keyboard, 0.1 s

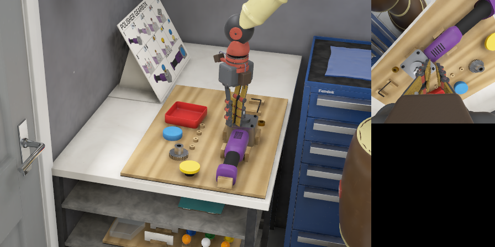R 159 848 1600, 0 100 0, -79 0 -61, 14. Base. Camera 943, 1 48 88, 100 -2 0

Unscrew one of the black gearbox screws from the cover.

> e3 z7
